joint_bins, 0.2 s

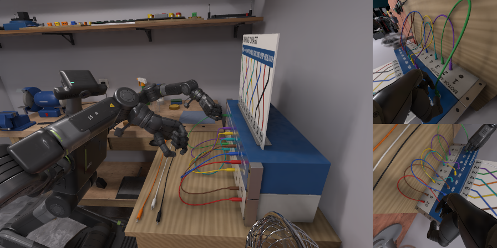R joints 152 46 -104 113 81 -77 -15, 542 -217 196, 56 -61 -56, 54 78 -31, 12, tips 17 28 106, 17 66 108, 7 44 74, -10 41 66, -22 39 59. L joints 127 50 -97 86 99 -44 -83, 705 230 148, 90 14 -42, 0 95 31, 10, tips 18 -29 106, 18 -64 108, 6 -44 65, -10 -42 58, -22 -41 52. Torso joints 137. Base. Camera 612 -694 513, -9 91 -41, 100 8 -4

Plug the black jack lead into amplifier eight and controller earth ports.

128 128 128 128 128 128 128 32 128 128 128 128 128 128 128 128 128 128 128 128 128 128 128 133 132 129 136 126 122 135 33 128 128 128 128 128 128 128 128 131 128 128 131 129 129 131 128 128 128 128
